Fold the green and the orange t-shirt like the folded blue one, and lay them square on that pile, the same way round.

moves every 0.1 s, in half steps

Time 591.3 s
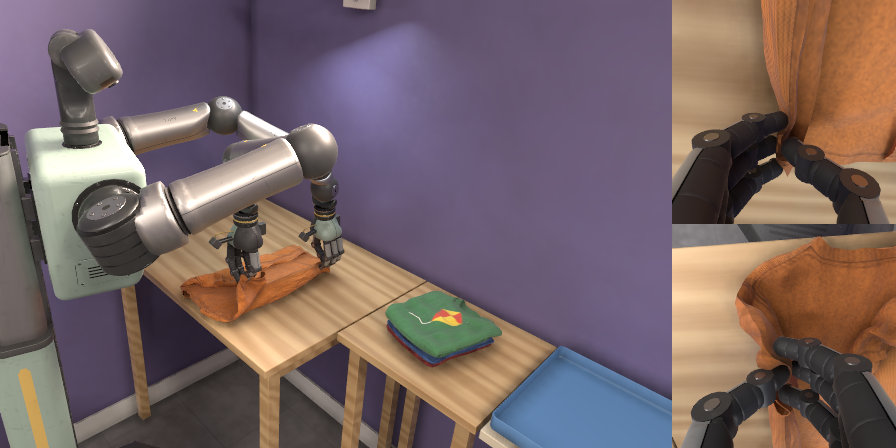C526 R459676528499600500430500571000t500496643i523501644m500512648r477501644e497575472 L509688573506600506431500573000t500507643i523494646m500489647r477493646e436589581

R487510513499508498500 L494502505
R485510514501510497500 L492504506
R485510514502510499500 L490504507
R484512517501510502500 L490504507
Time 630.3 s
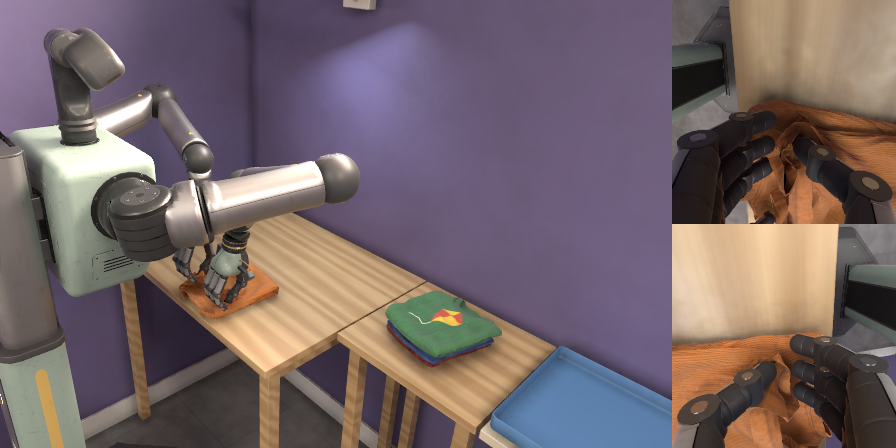C526 R447691522483598495429484431013t500484645i523515646m500515646r477515646e510591482 L421688547493598483572517567016t500518645i523484646m500484647r477484647e384589612

R493498495t500495500i500504500m500504500r500505500 L496498496498500501500t500504500i500496500m500496500r500496500
R495498494499500503500t500493500i500507500m500507500r500507500 L493498495t500506500i500494500m500494500r500494500
R492500493t500491500i500510500m500509500r500509500e501496497 L492500493498500501500t500508500i500492500m500491500r500492500
R491500491497500504500t500499500i500501500m500501500r500501500 L491498491497500504500t500501500i500499500m500499500r500499500
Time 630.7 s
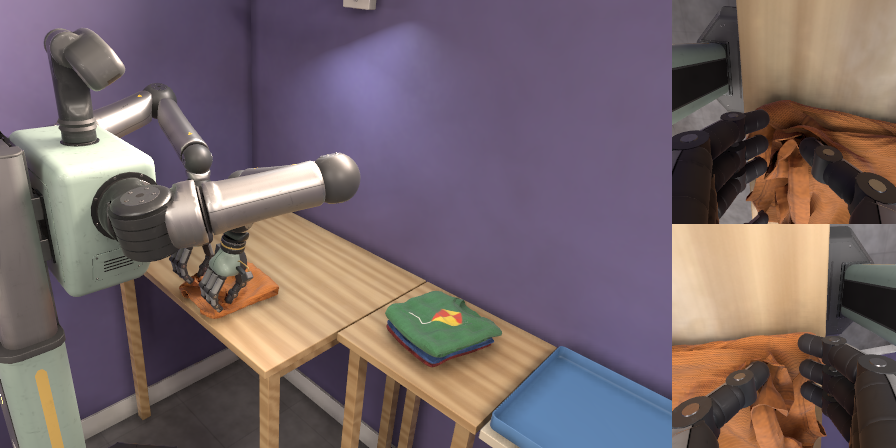C526 R445691521481598494430482431027t500477645i523522646m500522646r477522647e510591482 L420688546493598481572518567028t500523645i523478647m500478647r477478647e384589612

R490498489t500498500i500502500m500502500r500501500 L490498489497500504500t500502500i500499500m500499500r500499500
R488498490496500504500t500496500i500503500m500503500r500503500 L490498489497500504500t500503500i500497500m500497500r500497500
R487498488496498504500 L487498488496502504500
R487498488496498504500t500499500i500501500m500501500r500501500 L487498488496502504500t500501500i500499500m500499500r500499500
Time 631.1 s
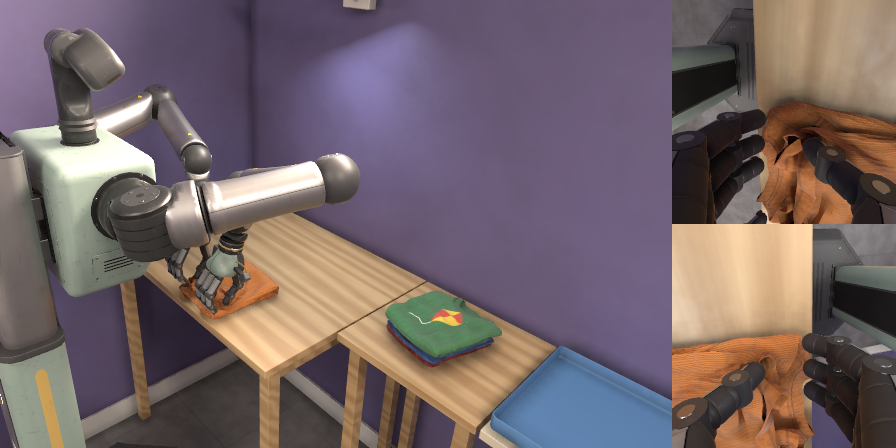C526 R443691518478597491431478431032t500474645i523524647m500524646r477524647e510591482 L418688543489597479572522565033t500526645i523476647m500475647r477476647e384590612

R487498488496500504500t500498500i500502500m500502500r500502500 L487498488496500504500t500502500i500498500m500498500r500498500
R488498490497500504500 L488496490497500504500
R491498491497500504500 L492496493497500504500
R495496494 L495496494
